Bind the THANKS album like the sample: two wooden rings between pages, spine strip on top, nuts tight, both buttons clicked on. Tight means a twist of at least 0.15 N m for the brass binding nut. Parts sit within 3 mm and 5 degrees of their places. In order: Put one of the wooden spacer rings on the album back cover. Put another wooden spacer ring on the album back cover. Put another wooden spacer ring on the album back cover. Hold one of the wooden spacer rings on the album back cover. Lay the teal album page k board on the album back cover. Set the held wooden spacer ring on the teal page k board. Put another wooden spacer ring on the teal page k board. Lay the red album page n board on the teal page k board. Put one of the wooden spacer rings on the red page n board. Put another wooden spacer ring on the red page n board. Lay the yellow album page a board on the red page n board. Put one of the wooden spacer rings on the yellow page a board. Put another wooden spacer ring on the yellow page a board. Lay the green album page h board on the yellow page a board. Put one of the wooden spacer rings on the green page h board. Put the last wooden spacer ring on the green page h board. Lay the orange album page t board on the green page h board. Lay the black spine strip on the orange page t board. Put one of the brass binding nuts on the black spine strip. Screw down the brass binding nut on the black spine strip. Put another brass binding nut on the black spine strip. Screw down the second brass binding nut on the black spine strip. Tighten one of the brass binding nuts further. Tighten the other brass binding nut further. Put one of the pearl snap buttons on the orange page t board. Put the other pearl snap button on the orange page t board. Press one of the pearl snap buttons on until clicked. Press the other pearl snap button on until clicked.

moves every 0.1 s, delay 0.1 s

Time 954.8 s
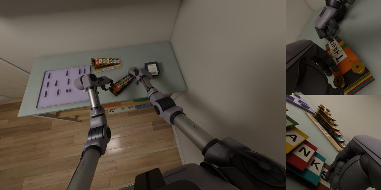C569 R472693371473594522428465560000t521544580i520541621m505543575r489540566l473537560e528623278 L431675332500600500444500417031t515477624i523430625m505430625r489460566l473462559e447636241 E483569

L501502500501457500500
L501504500501464500500
Ri500499499 L501507500500476501500
L501508500499489501500
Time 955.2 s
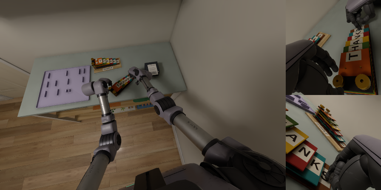C569 R472693371473594522428465560000t521544580i520540621m505543575r489540566l473537560e528623278 L432677332500600500491500400031t515477624i523430625m505430625r489460566l473462559e459640235 E483569

L500506500
L500503499500499500500
hold
Ri500498499 L501501499
